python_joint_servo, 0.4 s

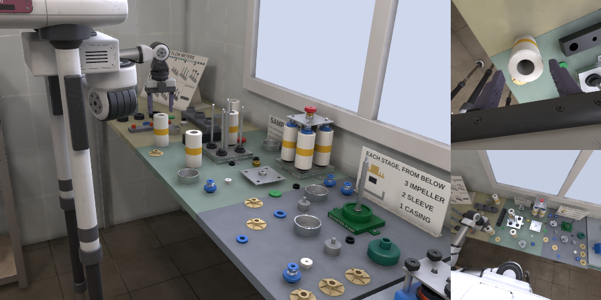R joints -110 95 82 115 82 95 94, 511 346 147, 1 0 -100, 98 -18 1, 68. Torso joints 664. Base. Camera -38 -1109 588, 47 80 -36, 87 -49 4
arm.servo_j([-1.922, 1.657, 1.423, 2.013, 1.431, 1.658, 1.644])
arm.gripper.move(0.068)
torso.move(0.664)
base.move(0.000, 0.000, 0.000)

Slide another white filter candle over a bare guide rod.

arm.servo_j([-1.925, 1.619, 1.485, 2.029, 1.491, 1.618, 1.640])
